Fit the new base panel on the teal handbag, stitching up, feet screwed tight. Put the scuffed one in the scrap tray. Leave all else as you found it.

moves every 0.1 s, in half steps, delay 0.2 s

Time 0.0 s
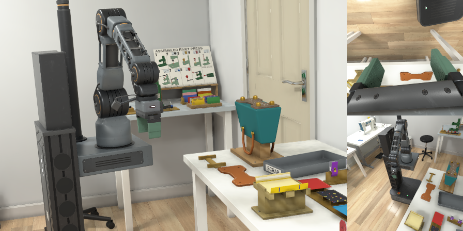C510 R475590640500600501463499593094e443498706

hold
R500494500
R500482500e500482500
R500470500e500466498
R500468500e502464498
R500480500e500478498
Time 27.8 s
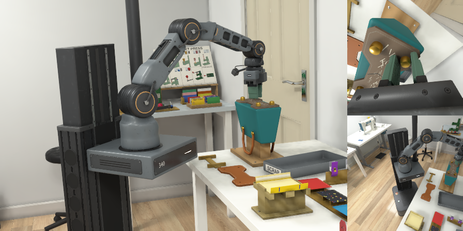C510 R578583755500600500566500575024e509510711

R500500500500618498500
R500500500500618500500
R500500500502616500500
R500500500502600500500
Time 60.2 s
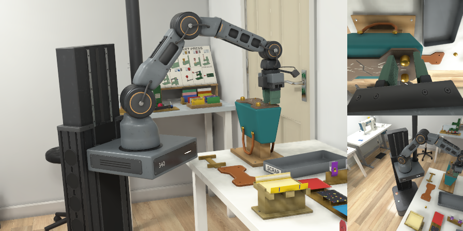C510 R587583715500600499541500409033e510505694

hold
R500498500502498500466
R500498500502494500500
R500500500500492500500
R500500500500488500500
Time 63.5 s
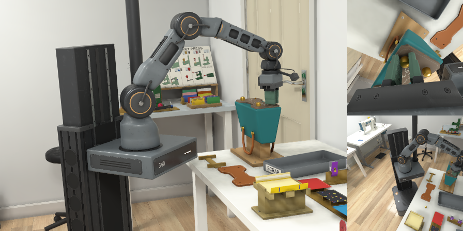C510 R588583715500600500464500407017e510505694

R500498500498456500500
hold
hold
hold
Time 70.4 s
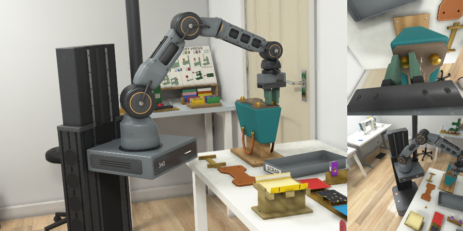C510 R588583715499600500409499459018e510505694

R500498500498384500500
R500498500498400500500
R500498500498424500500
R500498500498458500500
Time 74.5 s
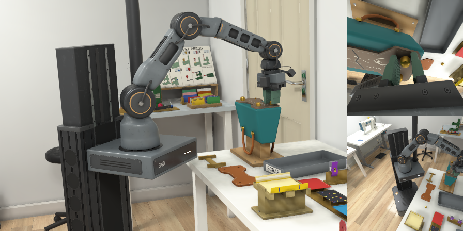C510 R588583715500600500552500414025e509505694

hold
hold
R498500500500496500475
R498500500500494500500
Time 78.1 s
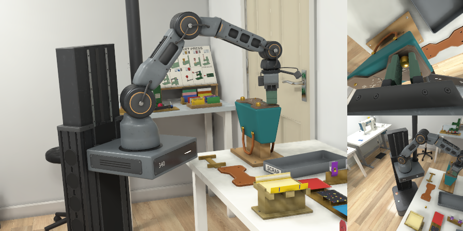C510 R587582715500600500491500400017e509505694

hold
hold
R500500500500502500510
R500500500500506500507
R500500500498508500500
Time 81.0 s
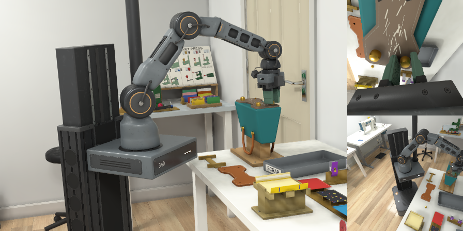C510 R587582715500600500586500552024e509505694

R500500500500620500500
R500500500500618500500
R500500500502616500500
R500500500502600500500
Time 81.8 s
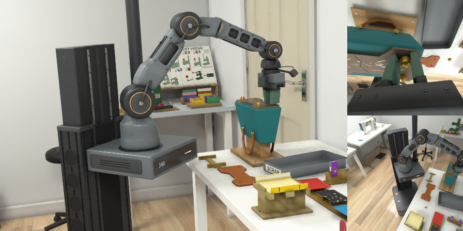C510 R588582715500600500543500410024e510505694

hold
R500500500500500500476
R500500500500496498500
R500500500500494498500
R498500500500494500500
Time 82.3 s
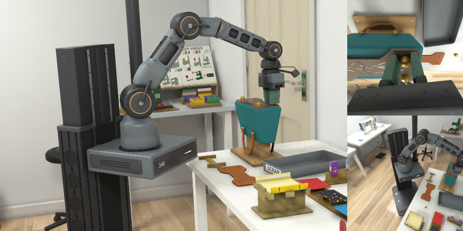C510 R588583715500600500541500409023e509505694

R498500500500488500500
R498500500500466500500
R498500500498438502500
R498500500498410500500
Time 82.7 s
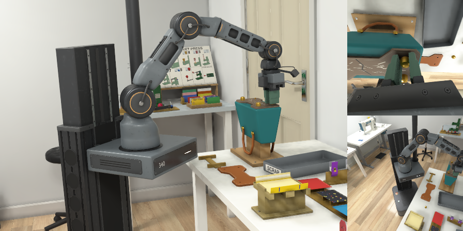C510 R588583715501600500546500411018e509505694

R498500500498392500500
R498500498498384500500
R500500498498382500500
R500500498496380500500
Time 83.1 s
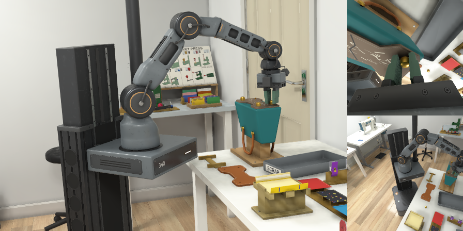C510 R588583715500600501594500465018e509505694

R500498500496380500500
R500498500498380500500
R500498500498382500500
R500498500498382500500
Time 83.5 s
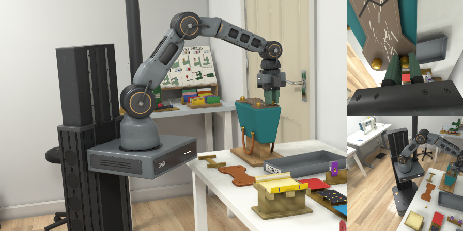C510 R588582715500600500586500551018e509505694

R500498500498380500500
R500498500498380500500
R500498500496380500500
R500498500496380500500
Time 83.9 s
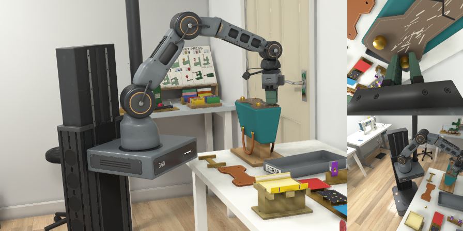C510 R588582715500600501514499599018e509505694

R500498500496382498500
R500498500496382498500
R500498500496380498500
R500498500496380498500
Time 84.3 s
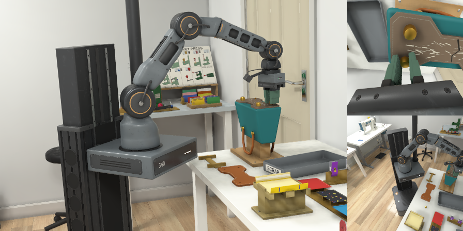C510 R588582715500600501440499580018e510505694

R500498500498382498500
R500498500498382498500
R500498500498380498500
R500498500500380498500
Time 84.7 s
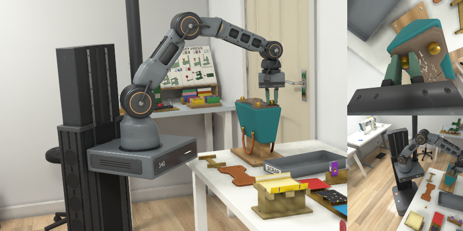C510 R588582715499600500400499492018e510505694

R498498500500382498500
R498498500498382498500
R498498500498384500500
R498498500500400500500
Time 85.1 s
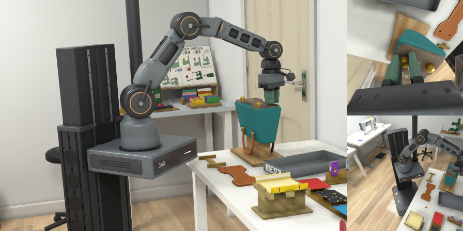C510 R588582715500600500435500424018e510505694

R498498500500424500500
R498498500498456500500
hold
hold
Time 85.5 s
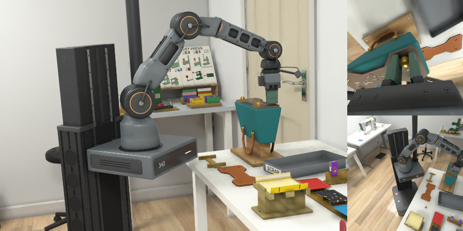C510 R588582715500600500507500400018e509505694

hold
R498498500500504500510
R498498500500506500507
R498498500498508500500
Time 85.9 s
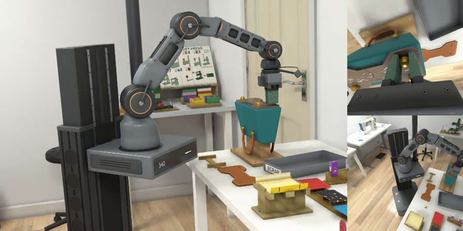C510 R588582715500600500510500400018e509505694

R498498500500512500500
R500500498500534500500
R502502498500562500500
R500500500500590500500
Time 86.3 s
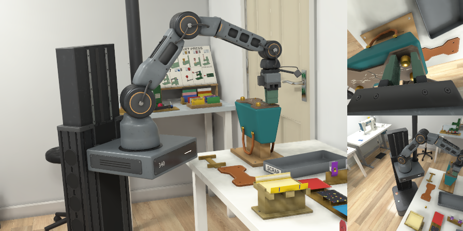C510 R587582715500600500496500400025e509505694

R500500500502610500500
R500500500502618500500
R500500500502618500500
R500500500500618500500
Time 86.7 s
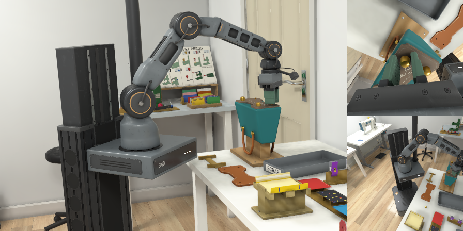C510 R587582715500600500436500423025e509505694

R500500500500618500500
R500500500502618498500
R500500500502620498500
R500498498502620500500
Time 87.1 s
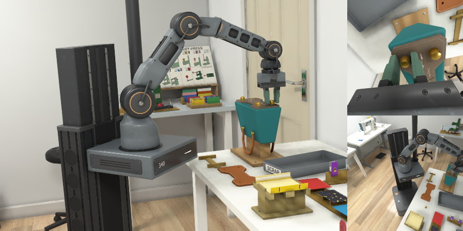C510 R588582715500600500401500513025e509505694

R500500500502618500500
R500500500502618500500
R500500500502620500500
R500500500502620500500
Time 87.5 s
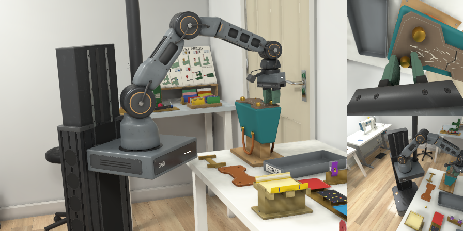C510 R588582715501600500448500585025e509505694

R500500500500618500500
R498498500502620500500
R500500500502620500500
R500500498502618500500
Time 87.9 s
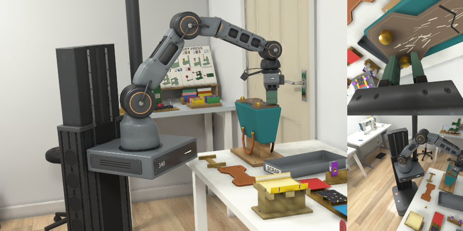C510 R588582715500600500524500597025e509505694

R500500500502618500500
R500498500502618500500
R500500500500618500500
R500500500500620500500
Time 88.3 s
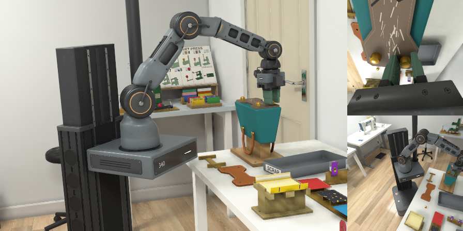C510 R587582715500600500595500532025e509505694

R500500500502620498500
R500500498502618498500
R500500498502616500500
R500500500502600500500
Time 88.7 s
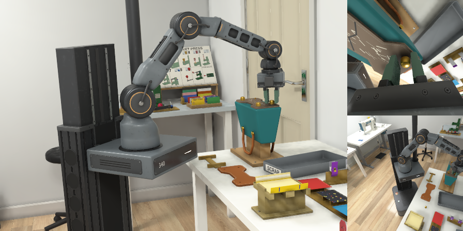C510 R587582715501600500584500446025e509505694

R500500500500576500500
R500498500500542500500
hold
R500500500500502500500
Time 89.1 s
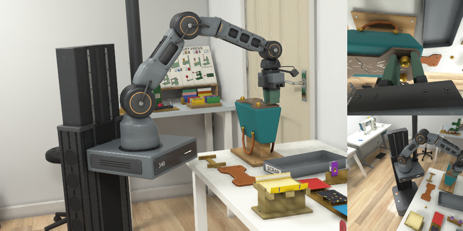C510 R588582715500600500542500409025e509505694

hold
hold
R500500500500496500475
R500500500500494500500
R500500500500494500500
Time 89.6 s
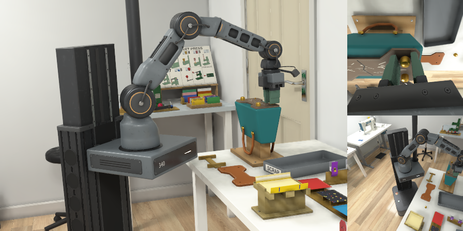C510 R588582715500600500541500409025e509505694

R500500500500488500500
R500500500500466500500
R500500500500438500500
R500500500498410500500
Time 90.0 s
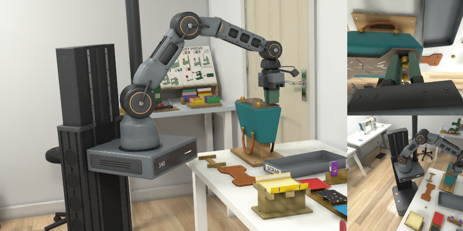C510 R588582715500600500549500413017e509505694

R500500500498392500500
R500500500498384500500
R500500500498382500500
R500500500498380500500
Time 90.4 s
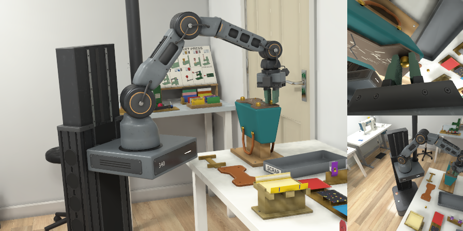C510 R588582715500600500589500455017e509505694

R500500500498380500500
R500500500498382500500
R500500500498382500500
R500500500498380498500
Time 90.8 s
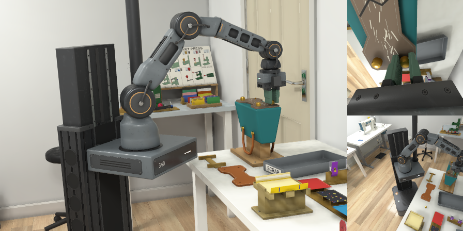C510 R588582715500600501591500542017e509505694

R500500500498380498500
R500500500496380500500
R498500500496382500500
R498500500496382498500
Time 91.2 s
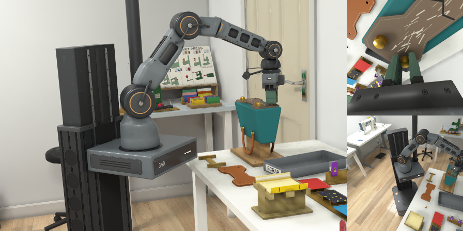C510 R588582715500600501514499599017e509505694

R500500500496380498500
R500500500496380500500
R500500500496380498500
R500500500496380498500
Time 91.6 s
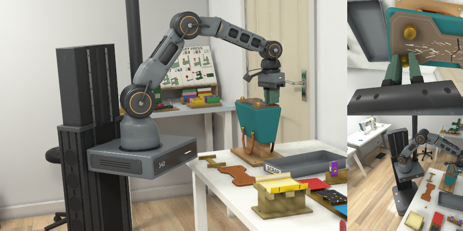C510 R588582715500600501440499580017e509505694

R500500500498382498500
R500498500498382498500
R500498500498382498500
R500496500498380498500
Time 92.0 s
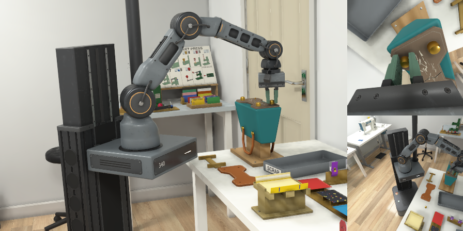C510 R588582715499600501400500492017e510505694

R500494500498380498500
R500494500498380500500
R500492500498384500500
R500492500498402500500
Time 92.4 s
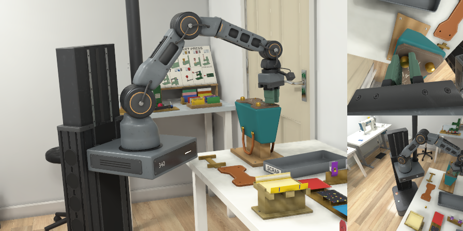C510 R588582715500600500435500424017e509505694

R500492500498424500500
R500492500498456498500
hold
hold
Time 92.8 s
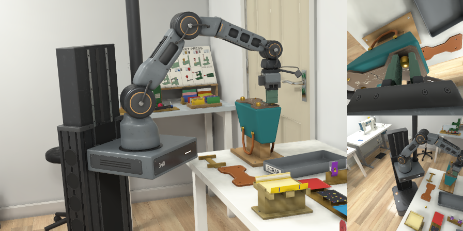C510 R588581715500600500503500400017e509505694

hold
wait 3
R500500498
hold
hold
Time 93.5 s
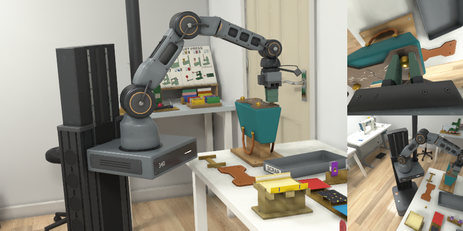C510 R588581715501600500510500400017e509505694

hold
R498476500500506500500
R494448503500514500500
R479424514500534500500
R461414528502554500500
